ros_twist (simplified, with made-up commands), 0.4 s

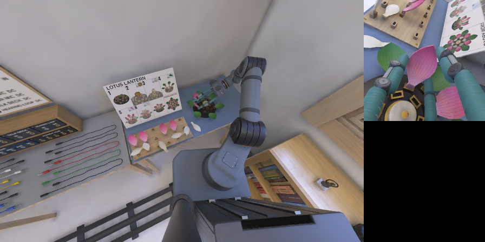R 509 23 80, -30 82 -49, 18 55 82, 54. Base. Head -4 61. Camera 5 164 759, 48 -3 -88, -7 -100 0

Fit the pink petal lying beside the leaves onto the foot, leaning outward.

twist: {linear: {x: -0.001, y: 0.001, z: -0.006}, angular: {x: -0.02, y: -0.01, z: 0.00}}
gripper: {position: 0.043}
cmd_vel: {linear: {x: 0.000, y: 0.000}, angular: {z: 0.000}}
head: {pan: 0.00, tilt: 0.00}
